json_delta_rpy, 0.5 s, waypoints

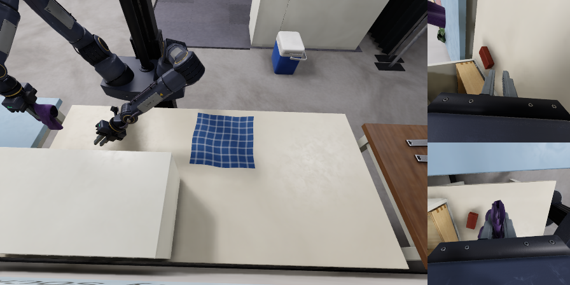R 445 -321 173, 0 0 -100, -100 -4 0, 14. L 508 -106 57, 29 -75 -60, -21 56 -80, 14. Base. Camera 955 407 824, -52 1 -85, -2 100 2

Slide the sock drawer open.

{"right": {"position": {"x": 0.2, "y": 0.3, "z": 0.1}, "rotation": {"roll": 0.0, "pitch": 0.0, "yaw": -0.3}, "grip": 0.07}, "left": {"position": {"x": 34.6, "y": 15.8, "z": 0.0}, "rotation": {"roll": 8.3, "pitch": 14.0, "yaw": 28.8}}, "base": {"forward": 0.0, "left": -0.2, "turn_left": 0.0}}
